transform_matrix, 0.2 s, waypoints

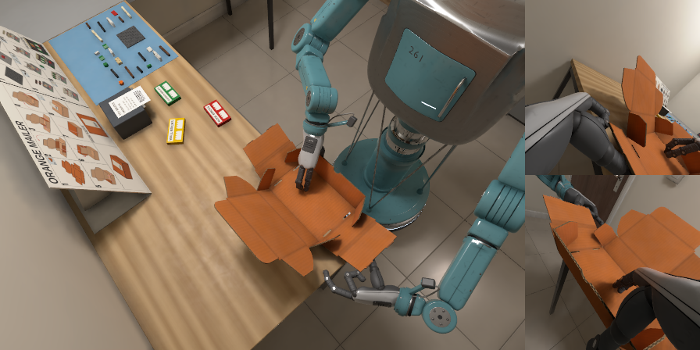R 444 -54 22, -9 10 -99, 93 37 -5, 96, tips 15 -7 122, 21 106 124, 4 107 125. L 563 196 42, -23 -95 -22, -97 22 8, 72, tips 15 12 123, 21 -42 64, 4 -106 125. Base. Camera 801 225 892, -24 -38 -89, -77 63 -6
right matrix: -0.360 0.929 -0.091 0.444 0.924 0.368 0.100 -0.054 0.126 -0.049 -0.991 0.022; gripper: 0.096; thumb: 0.015 -0.007 0.122; index: 0.021 0.106 0.124; middle: 0.004 0.107 0.125
left matrix: 0.029 -0.973 -0.231 0.563 -0.235 0.218 -0.947 0.196 0.972 0.082 -0.222 0.042; gripper: 0.072; thumb: 0.015 0.012 0.123; index: 0.021 -0.042 0.064; middle: 0.004 -0.106 0.125
base: 0.000 0.000 0.000

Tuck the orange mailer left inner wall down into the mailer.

right matrix: -0.348 0.920 -0.178 0.437 0.928 0.366 0.076 -0.058 0.135 -0.138 -0.981 0.001; thumb: 0.016 -0.007 0.122; index: 0.021 0.105 0.124; middle: 0.002 0.101 0.128
left matrix: 0.091 -0.938 -0.336 0.569 -0.319 0.292 -0.902 0.177 0.943 0.189 -0.273 0.048; gripper: 0.071; middle: 0.004 -0.107 0.125
